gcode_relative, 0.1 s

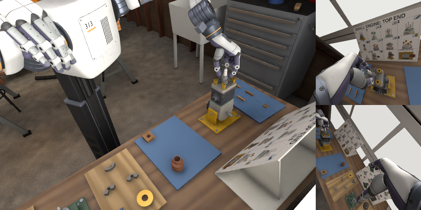R 292 -344 495, 0 0 -100, 100 0 0, 96, tips 15 -12 123, 21 106 124, 4 106 125, -13 107 122, -28 104 102. L 586 75 237, 1 -21 -98, -100 -5 0, 14, tips 15 -27 124, 15 -67 125, 6 -44 71, -10 -40 66, -22 -40 58. Base. Camera 659 -577 668, -37 65 -67, 91 41 -10

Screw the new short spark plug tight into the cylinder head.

T2 G91 G1 X-0.4 Y-0.4 Z-0.5 A-0.1 B0.0 C11.1 S13.5
